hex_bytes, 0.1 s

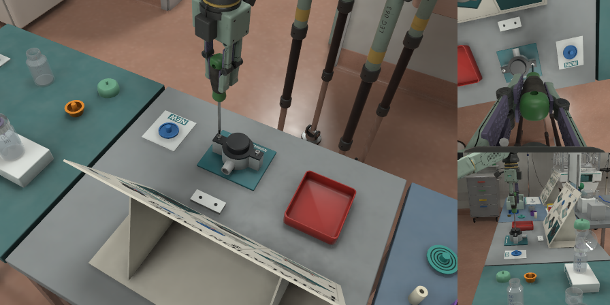R -8 508 603, -2 100 -1, -76 -1 65, 31. Camera 734, 1 77 63, 100 -2 0

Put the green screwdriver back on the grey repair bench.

85D82C7E480A83C7E8D23
